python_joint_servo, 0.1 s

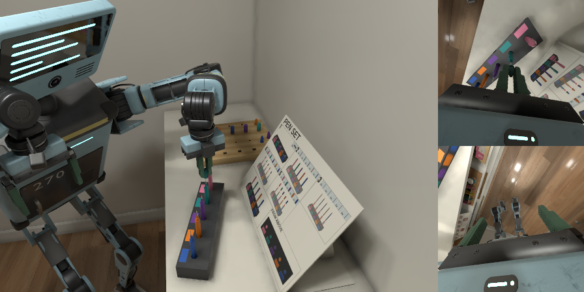R joints 150 34 -80 121 -56 99 -88, 347 -115 1065, 0 0 -100, 0 -100 0, 110. L joints 139 48 -92 107 -76 97 34, 489 230 970, 0 0 -100, 44 90 0, 12. Torso joints 334. Base. Camera 952 -259 1489, -54 65 -54, 79 62 -4
right.servo_j([2.623, 0.601, -1.393, 2.113, -0.979, 1.729, -1.543])
right.gripper.move(0.110)
left.servo_j([2.419, 0.838, -1.600, 1.872, -1.330, 1.687, 0.586])
left.gripper.move(0.012)
torso.move(0.334)
base.move(0.000, 0.000, 0.000)

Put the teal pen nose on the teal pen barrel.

left.servo_j([2.411, 0.845, -1.603, 1.882, -1.338, 1.679, 0.587])
left.gripper.move(0.000)
